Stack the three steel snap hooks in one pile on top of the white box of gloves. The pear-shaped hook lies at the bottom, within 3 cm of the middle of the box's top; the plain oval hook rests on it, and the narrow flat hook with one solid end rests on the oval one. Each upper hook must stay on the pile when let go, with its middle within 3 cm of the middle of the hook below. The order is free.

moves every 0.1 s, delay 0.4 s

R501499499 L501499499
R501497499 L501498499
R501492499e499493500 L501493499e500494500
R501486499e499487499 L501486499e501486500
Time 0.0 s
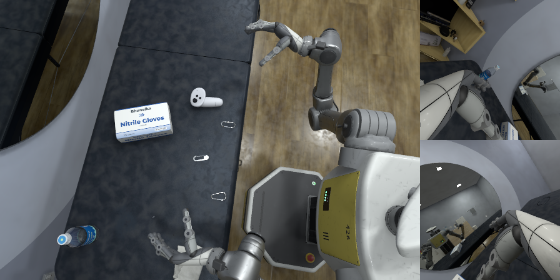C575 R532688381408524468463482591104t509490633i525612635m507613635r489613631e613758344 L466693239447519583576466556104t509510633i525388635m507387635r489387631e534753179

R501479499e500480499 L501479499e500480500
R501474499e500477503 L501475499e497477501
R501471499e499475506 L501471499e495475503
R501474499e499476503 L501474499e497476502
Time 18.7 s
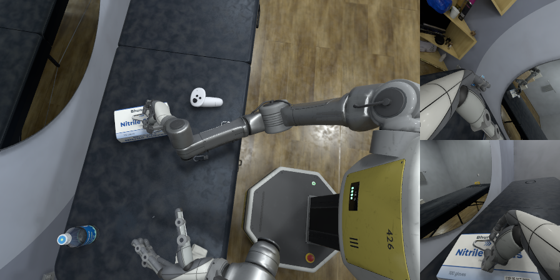C575 R430735335429570498497500600013t516529623i518570624m507548573r489545565e552711328 L466655239447519583576466556104t509510633i525388635m507387635r489387631e534715179

hold
hold
R501500500t500502499i500498499
R501499500t500500501i500499500
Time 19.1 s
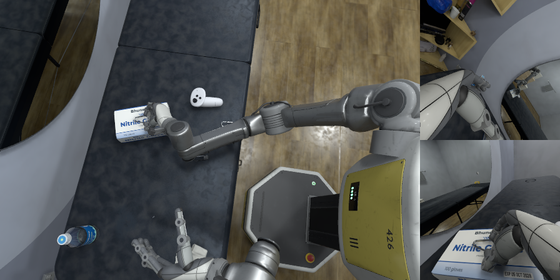C575 R430739335429570498497500600013t516529622i518570624m507548573r489545565e552712327 L466654239447519583576466556104t509510633i525388635m507387635r489387631e534715179

Rt500499500i500501500
R501498499
R501497499t500498500i500502500
R501496500t500498500i500502500e498498504
R501495500t499495500i499505500
R501494500t499495500i499507500m500500503r500499503
Rm500499505r500499505
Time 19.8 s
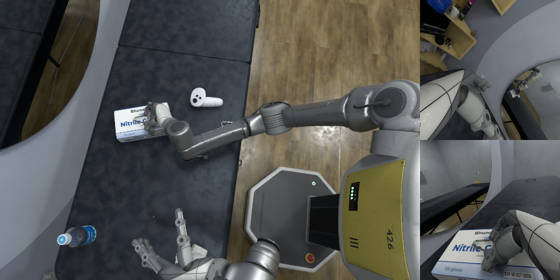C575 R430739335429571498497500600014t516529622i518571624m507548573r489545565e552712327 L466655239447519583576466556104t509510633i525388635m507387635r489387631e534715179

Rm500500505r500499505
Rm500500504
Rr500500502
R501497500
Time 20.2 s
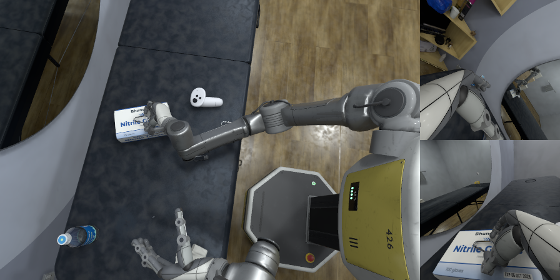C575 R430738335429570498497500600021t515524622i517576624m507547574r489545565e552712328 L466655239447519583576466556104t509510633i525388635m507387635r489387631e534715179

R503490500
R508484500
R518482499500500501500
R529485499500501503500
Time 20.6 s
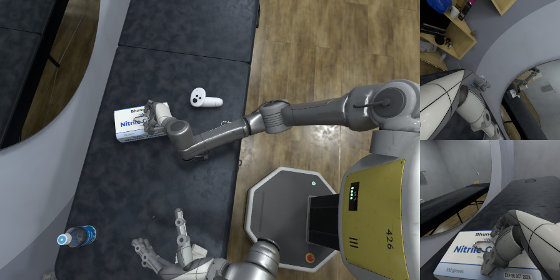C575 R430737335429570498497500600024t515523623i517579624m507547580r489544571e552712328 L466655239447519583576466556104t509510633i525388635m507387635r489387631e534715179

R540490499500502505500e534515507
R548494499500502507500e544517508
R553498498500502508500e551517506
R556502499500502508500e554516504
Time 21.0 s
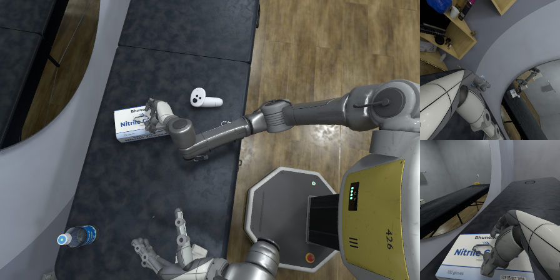C575 R435732335428570498497500600024t515523622i517579624m507547580r489544571e558714329 L466655239447519583576466556104t509510633i525388635m507387635r489387631e534715179

R556504498500502506500e554513502
R556505498500502504500e553510501
R555505498500503503500e552506500
R556507498500503503500e553504500
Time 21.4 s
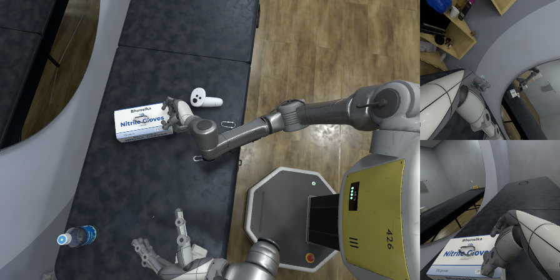C575 R452729335423564500500500600024t515523623i517579624m507547580r489544571e572720332 L466654239447519583576466556104t509510633i525388635m507387635r489387631e534715179

R556508498500502503500e555501499
R556509498500502502500e556498498
R556509498500502502500e555494498
R555509498501502502500e554491498
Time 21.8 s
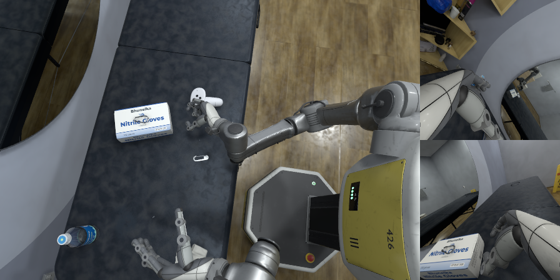C575 R477731335419558503503501600024t515523623i517579624m507547580r489544571e601724333 L466654239447519583576466556104t509510633i525388635m507387635r489387631e534715179

R555509498500503500500e552489497
R553509498500503497500e548487497
R549510498500502497500e544485497
R544510498500502498500e541484497
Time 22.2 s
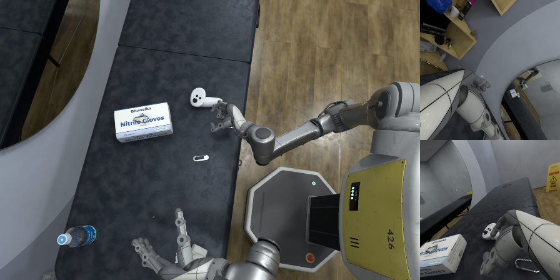C575 R498734334417556504506501600024t515523623i517579624m507547580r489544571e618723333 L466654239447519583576466556104t509510633i525388635m507387635r489387631e534715179

R537509498e534485498
R531508499e528486500
R523506499e521489501
R516504499
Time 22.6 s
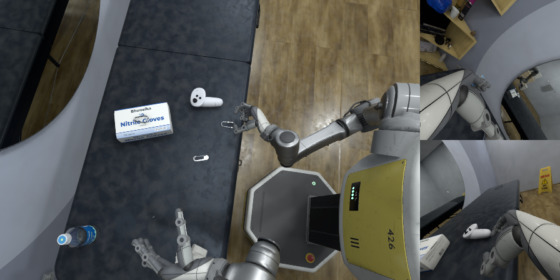C575 R522739334419558508510500600024t515523622i517579624m507547580r489544571e643716331 L466654239447519583576466556104t509510633i525388635m507387635r489387631e534715179

R509502499
hold
hold
hold
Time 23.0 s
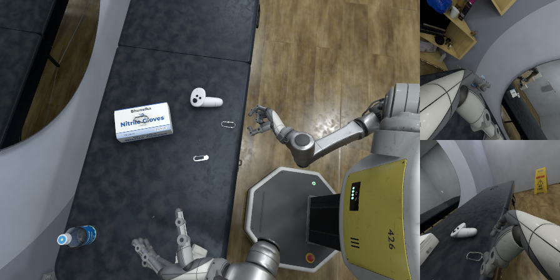C575 R533742334419558508510500599024t515523622i517579624m507547580r489544571e653711332 L466655239447519583576466556104t509510633i525388635m507387635r489387631e534715179

R491501501500500498500
R481503502500500496500
R473505502499500494500e468517500
R471507502499500493500e464517500
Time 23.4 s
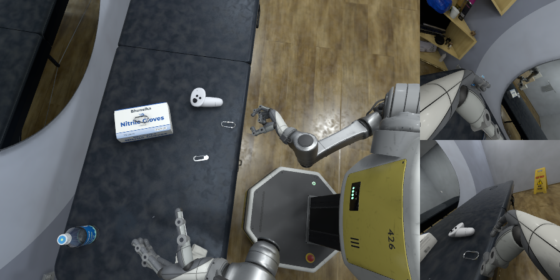C575 R535742334419558508511500599024t515523623i517579624m507547580r489544571e654711331 L466655239447519583576466556104t509510633i525388635m507387635r489387631e534715179

R471510502499500492500e464516499
R474513502499500493500e466513498
R479515501500500495500
R485516501500500496500
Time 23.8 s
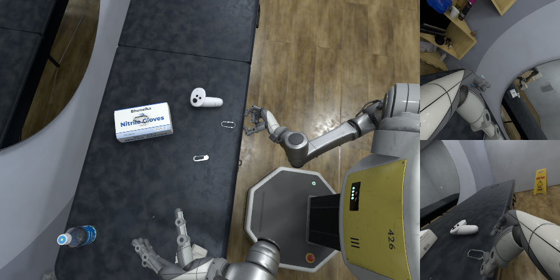C575 R525745335424564508510500599024t515523622i517579624m507547580r489544571e642717331 L466655239447519583576466556104t509510633i525388635m507387635r489387631e534715179

R491515500
R496513500
R499509500
R500506500
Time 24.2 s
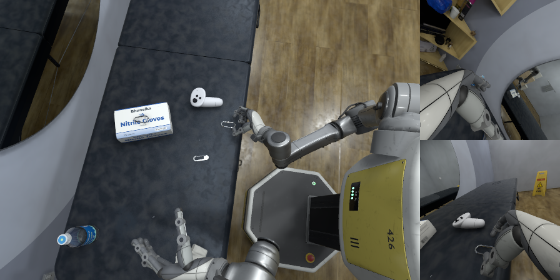C575 R515751335429570507510500599024t515523622i517579624m507547580r489544571e631721330 L466655239447519583576466556104t509510633i525388635m507387635r489387631e534715179

hold
R501502500i500499499
hold
hold
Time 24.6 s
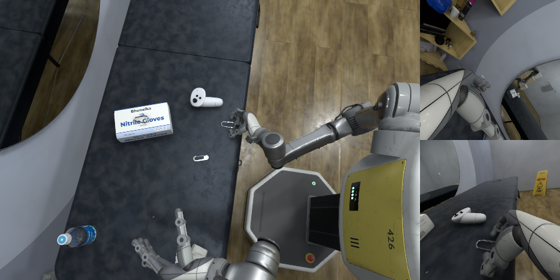C575 R514756335429571507510500599024t515523622i517579624m507547580r489544571e630722329 L466654239447519583576466556104t509510633i525388635m507387635r489387631e534715179

Rt500503500i500497500
Rt501505500i501496500
Ri501496500
Ri501496500
Rt501504501i500496501 L501499500
Ri500496501
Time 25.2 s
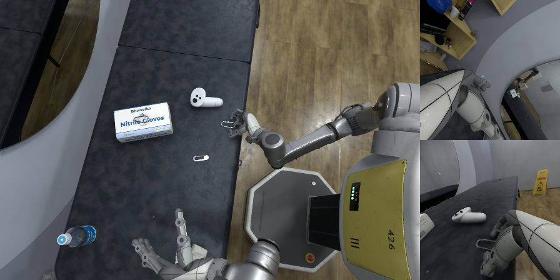C575 R514756335429570507510501599022t515524622i517577623m507547580r489544571e630722329 L466655239447519583576466556104t509510633i525388635m507387635r489387631e534715179

Rt501504500i500495500
Rt501505500i501494499
Ri501494500
Rt501504500i501495500
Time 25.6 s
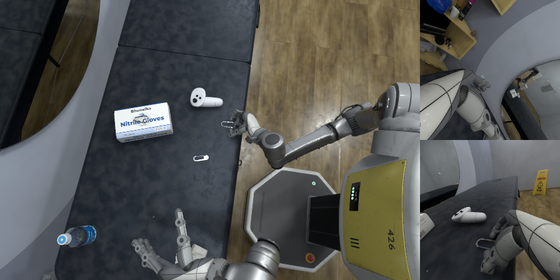C575 R514756335429571507510501599015t516528622i518571624m507547580r489544571e630722329 L466655239447519583576466556104t509510633i525388635m507387635r489387631e534715179

Rt500501500i500499499
Rt500503499i500497498m500500499r500500499
Rt500504499m500500496r500500497
Ri500496498
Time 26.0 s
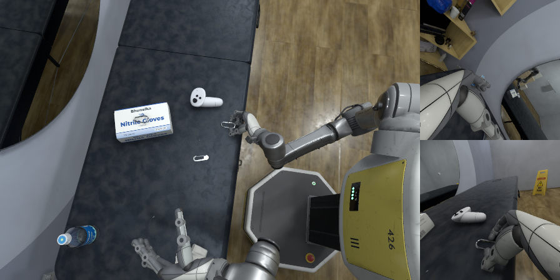C575 R514756335429571507510501599009t516531622i519566624m507547580r489544571e630722329 L466655239447519583576466556104t509510633i525388635m507387635r489387631e534715179

Rm500500497r500500497
Rm500500497r500500497
Rm500500497r500500497
R501498500
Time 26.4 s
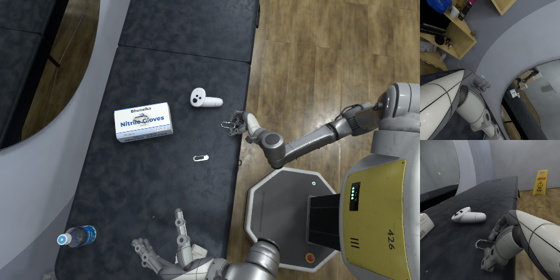C575 R514756335430571507510501599009t516531622i519566624m507547577r489544569e630722329 L466655239447519583576466556104t509510633i525388635m507387635r489387631e534715179

R501493500m500501497r500501498e498499504
R500486500i500498499
R498479500500499500500t500503500m500500499
R495475500500497501500m500499501
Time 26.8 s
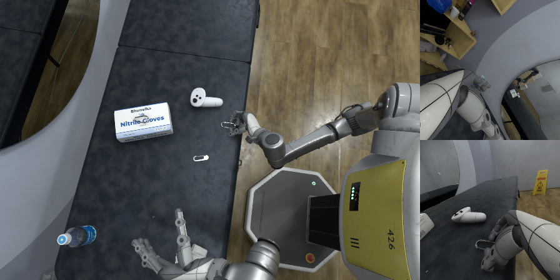C575 R514756335430571507510501599009t516531622i519565623m507547574r489544566e630722329 L466655239447519583576466556104t509510633i525388635m507387635r489387631e534715179

R492473501501493503500m500499502r500500501e497496515
R486473501501489506500e497493523
R479474502500487509500e495491527
R471475502499486511500e490491529
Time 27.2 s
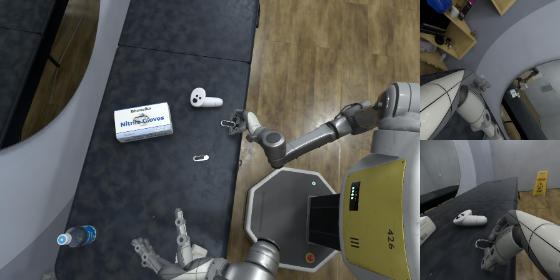C575 R514751335430571507510500600009t517531622i518565623m507548571r489545564e630721330 L466655239447519583576466556104t509510633i525388635m507387635r489387631e534715179

R465478502499484510500e484490531
R458482502499483507500e475489534
R452484502499482504500e465487537
R449486503500481502500t500504498i501496499e459484538
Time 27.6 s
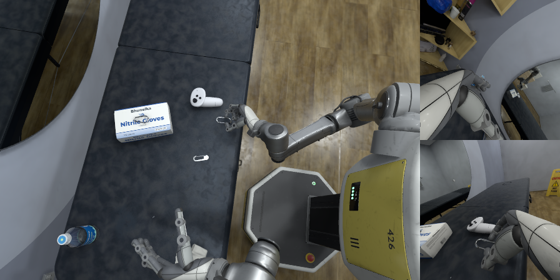C575 R506739336423564495494500600009t516531623i518566623m507547573r489545565e627718341 L466654239447519583576466556104t509510633i525388635m507387635r489387631e534715179

R447489503500480501500t500505498m500501499r500500499e456480538
R447491503500480500500t500504499e454477535
R446493502500480500500t500504499e451475531
R447495502501481499500t500504499i500496499m500500499r500500499e449472529
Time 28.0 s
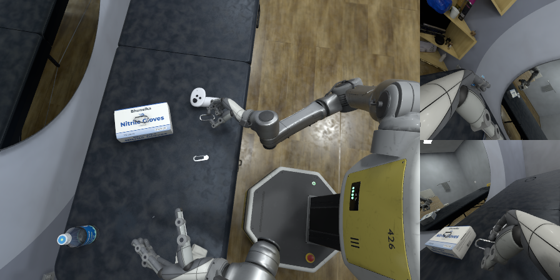C575 R487732335422557475470500595009t516531623i518566623m507547573r489545565e613713355 L466655239447519583576466556104t509510633i525388635m507387635r489387631e534715179

R448496502502481497500
R451497502504482495500
R454497502507484493500
R459498501508486492500
